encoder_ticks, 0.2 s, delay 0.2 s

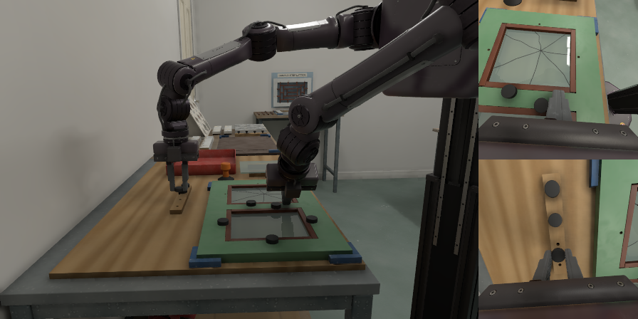R joints 86 30 -114 47 -68 15 47, 611 -327 65, 0 0 -100, -90 44 0, 23. L joints 82 7 -119 81 -29 21 54, 392 -142 46, -27 -56 -78, -90 44 -1, 0. Torso joints 830. Camera 833 484 330, -43 -87 -23, -89 45 -2
3029,2390,749,2585,1274,2216,2577,23,2985,2132,696,2975,1718,2286,2659,0,830

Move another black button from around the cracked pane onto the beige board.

3009,2388,745,2564,1291,2220,2565,0,2974,2120,686,2958,1716,2278,2657,0,829
